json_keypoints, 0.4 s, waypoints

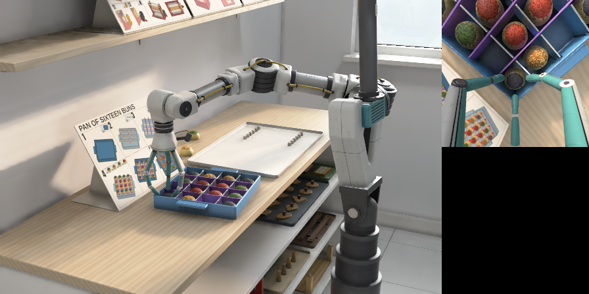R 536 310 51, 0 0 -100, -48 87 0, 49, tips 0 -33 199, 27 16 199, -24 13 198. Base. Camera -609 1709 821, 53 -79 -33, -83 -55 0
{"arm": {"points": [536.0, 309.7, 171.4, 552.2, 279.6, 51.4, 518.9, 339.7, 51.4], "thumb": [0.0, -32.7, 199.2], "index": [27.3, 16.3, 199.0], "middle": [-24.3, 13.4, 198.2]}, "base": [0.0, 0.0, 0.000]}

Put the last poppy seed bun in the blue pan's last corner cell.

{"arm": {"points": [540.1, 303.0, 192.3, 557.7, 270.3, 72.2, 521.5, 335.5, 72.3], "thumb": [0.0, -32.6, 199.7], "index": [26.9, 16.0, 198.9], "middle": [-32.1, 18.8, 200.1]}, "base": [-0.1, 0.2, 0.000]}
